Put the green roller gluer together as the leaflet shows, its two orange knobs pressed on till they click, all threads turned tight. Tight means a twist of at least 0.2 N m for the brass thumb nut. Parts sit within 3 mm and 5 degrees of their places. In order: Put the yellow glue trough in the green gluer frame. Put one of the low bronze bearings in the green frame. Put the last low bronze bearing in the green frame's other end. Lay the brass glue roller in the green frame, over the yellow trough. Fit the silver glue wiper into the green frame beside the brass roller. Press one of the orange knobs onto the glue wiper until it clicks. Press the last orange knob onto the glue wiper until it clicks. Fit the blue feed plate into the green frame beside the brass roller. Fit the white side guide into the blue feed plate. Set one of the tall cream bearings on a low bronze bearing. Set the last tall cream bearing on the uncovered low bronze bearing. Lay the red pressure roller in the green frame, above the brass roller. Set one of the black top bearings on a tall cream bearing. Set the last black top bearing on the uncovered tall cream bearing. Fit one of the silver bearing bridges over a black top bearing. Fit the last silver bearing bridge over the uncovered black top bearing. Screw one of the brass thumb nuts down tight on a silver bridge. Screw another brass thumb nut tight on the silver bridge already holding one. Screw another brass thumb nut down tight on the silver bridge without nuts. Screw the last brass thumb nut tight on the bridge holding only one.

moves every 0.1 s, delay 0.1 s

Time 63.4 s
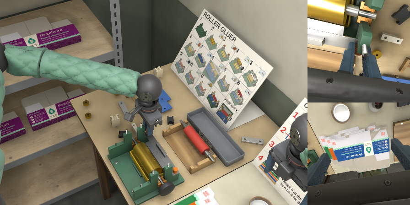C547 R583708369500600500549500413110e598669244 L498764459500600500451500587015e373689470

L499508499
hold
hold
L500504498
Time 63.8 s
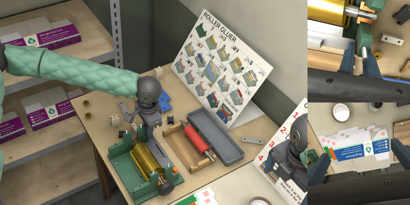C547 R583708369500600500549500413110e598669244 L498765459500600501451500587015e373689470

L500500498
L500498498
L500495498
hold
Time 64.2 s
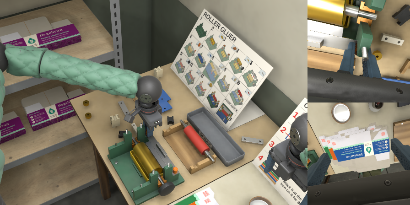C547 R583709369500600500549500413110e598670244 L498765459500600500451500587015e373689470

hold
L500495498500500499510
hold
L500495498500500500500
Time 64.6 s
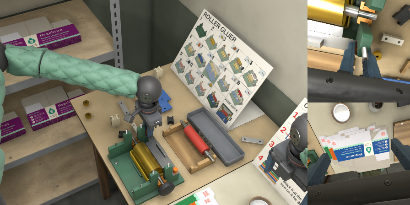C547 R583708369500600500549500413110e598669244 L498765459500600500451500587015e373689470

hold
hold
hold
hold
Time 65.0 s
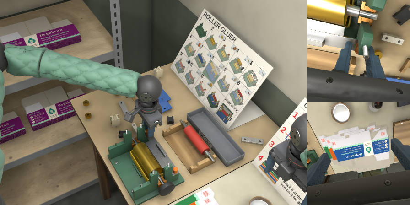C547 R583708369500600500549500413110e598669244 L498765458500600500451500587025e373689470

L499498499
hold
hold
L500484499
L500470499500499500500
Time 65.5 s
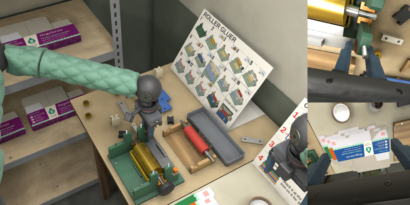C547 R583708369500600500549500413110e598669244 L498765459500600500451500587025e373689470

L499463500500493500500
L499465503500486500505
L500477510500476500500
L500489518500467500500
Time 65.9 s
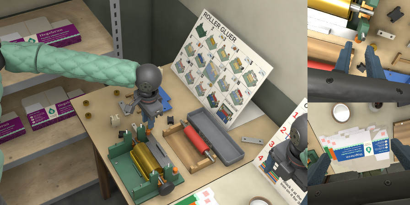C547 R583708369500600500549500413110e598669244 L497752459500600500443500582025e371687469

Re500504506 L500498524500462500500e506498502
L500501527500462500500e507499502
L500502529501462500500e508499501
L499503529501463501500
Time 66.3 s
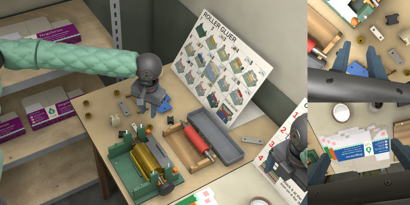C547 R583709369500600500549500413110e598670244 L498750469501600500410501543030e371686469

L500502531500462500500
L500504532500463500500
L500505534501463500500
L500506533501463500500
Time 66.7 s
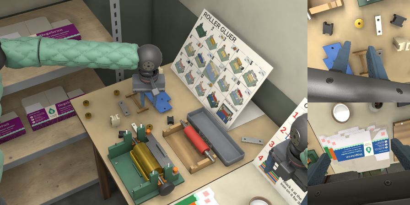C547 R583708369500600500549500413110e598670244 L498752483500600500401500490030e372687470

L499506533500462500500e514501504
L499506534500461500500e515501504
L500506533501463500500e516501505
L500508533501462500500e518502504
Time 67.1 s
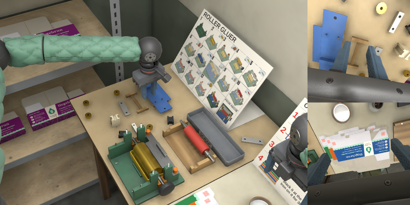C547 R583708369500600500549500413110e598670244 L498756497500600499420499439030e374687470

L500507532501463500500
L500508532501462500500
L500508531501462500500
L500509530500462500500
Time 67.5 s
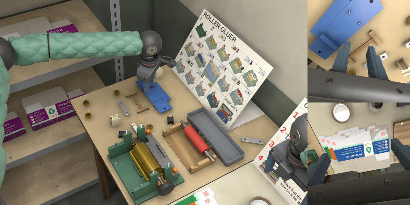C547 R583709369500600500549500413110e598670244 L498760511500600500464500407030e378688471

L500510529500462500500e522502504
L499510526501462500500
L500509521501462500500
L499510515501465500500
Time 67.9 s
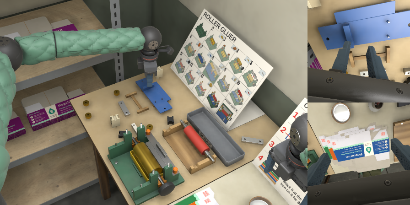C547 R583709369500600500549500413110e598670244 L498765524500600499519500402030e383689472

L499505508501478500500
hold
hold
L500498498500500500500
